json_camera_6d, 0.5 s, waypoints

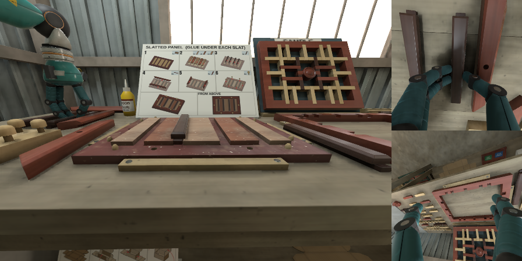R 428 -129 51, 24 83 51, -95 9 30, 126, tips 0 -75 146, 12 74 147, -12 74 147. L -374 -47 399, -3 95 30, 100 2 2, 18, tips 0 19 145, 12 -16 147, -12 -16 147. Base. Head 14 17. Camera 94, 0 -96 -30
{"right": {"position": [0.428, -0.129, 0.051], "rotation": [-0.203, 0.555, -0.807, -0.950, 0.087, 0.299], "gripper": 0.126, "thumb": [0.000, -0.075, 0.146], "index": [0.012, 0.074, 0.147], "middle": [-0.012, 0.074, 0.147]}, "left": {"position": [-0.374, -0.047, 0.399], "rotation": [-0.010, -0.296, 0.955, 1.000, 0.024, 0.018], "gripper": 0.018, "thumb": [0.000, 0.019, 0.145], "index": [0.012, -0.016, 0.147], "middle": [-0.012, -0.016, 0.147]}, "base": [0.000, 0.000, 0.000], "head": [0.248, 0.300]}

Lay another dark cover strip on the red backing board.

{"right": {"position": [0.428, -0.129, 0.051], "rotation": [-0.205, 0.555, -0.806, -0.951, 0.081, 0.298], "gripper": 0.126, "thumb": [0.000, -0.075, 0.146], "index": [0.012, 0.074, 0.147], "middle": [-0.012, 0.074, 0.147]}, "left": {"position": [-0.342, -0.099, 0.360], "rotation": [-0.019, -0.296, 0.955, 0.999, 0.022, 0.027], "gripper": 0.003, "thumb": [0.000, 0.006, 0.140], "index": [0.012, -0.006, 0.143], "middle": [-0.012, -0.005, 0.143]}, "base": [0.000, 0.000, 0.000], "head": [0.249, 0.300]}
